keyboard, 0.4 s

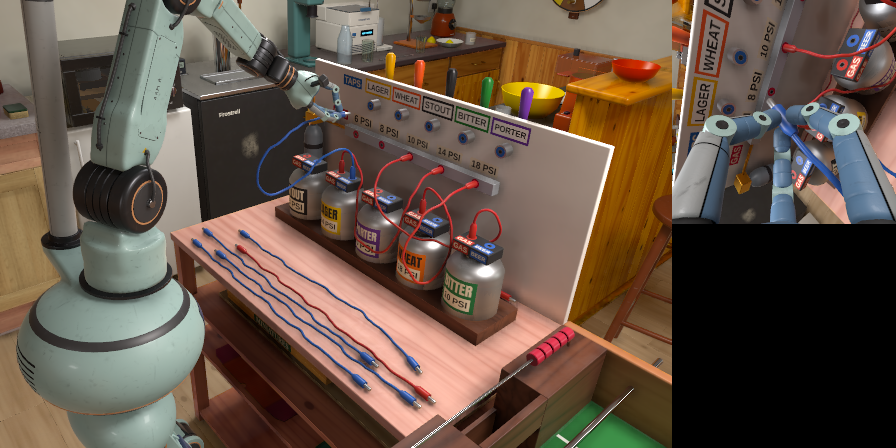R 10 438 1410, 73 60 31, -56 80 -23, 10, tips 0 -12 144, 13 3 145, -13 5 145. Base. Camera 844, 1 47 88, 100 -3 0

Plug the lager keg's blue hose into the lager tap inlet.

> d29 f6 w88 k1 q12 x10 index -1 1 0
